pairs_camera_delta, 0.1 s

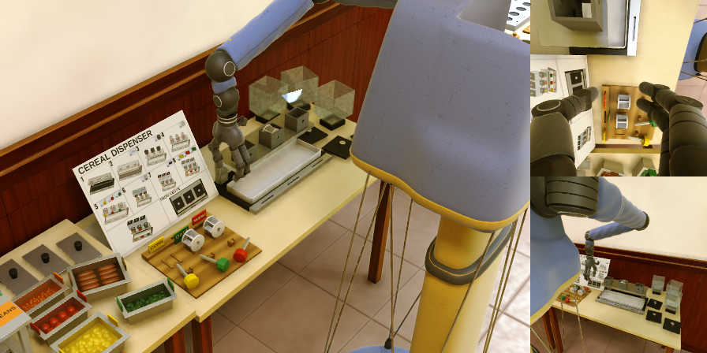R -114 -26 2224, 0 80 60, 73 41 -54, 65, tips 0 -44 177, 15 43 179, -15 43 178. Base. Camera 1522, 1 -80 -60

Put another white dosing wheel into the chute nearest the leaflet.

position x=-24 y=+45 z=-21 rotation rx=+0.0 ry=-0.2 rz=+0.3 grip=+1 thumb thumb_x=+0 thumb_y=+0 thumb_z=+0 index index_x=+0 index_y=+0 index_z=+0 middle middle_x=+0 middle_y=+0 middle_z=+0 | base forward=+0 left=+0 turn_left=+0.0
